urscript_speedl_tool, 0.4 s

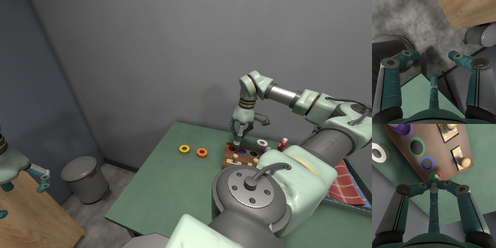R 240 416 510, 1 100 -1, -98 1 -18, 13, tips 0 -15 146, 13 7 146, -13 7 146. L -423 353 197, -20 98 -4, -88 -17 44, 67, tips 0 41 146, 36 -21 147, -36 -21 146. Base. Head -60 34. Camera 536, 0 57 82, 100 0 0

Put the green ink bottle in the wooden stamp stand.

speedl(in_tool([0.067, -0.127, 0.018, 0.01, -0.01, -0.07]), a=5) # right
rq_move(255) # right
set_thumb([0.000, 0.000, 0.000]) # right
set_index([0.000, 0.000, 0.000]) # right
set_middle([0.000, 0.000, 0.000]) # right
speedl(in_tool([0.000, 0.000, 0.000, 0.00, 0.00, 0.00]), a=5) # left
rq_move(135) # left
set_thumb([0.000, 0.000, 0.000]) # left
set_index([0.000, 0.000, 0.000]) # left
set_middle([0.000, 0.000, 0.000]) # left
set_base([0.000, 0.000, 0.000])
set_head([0.00, 0.00])
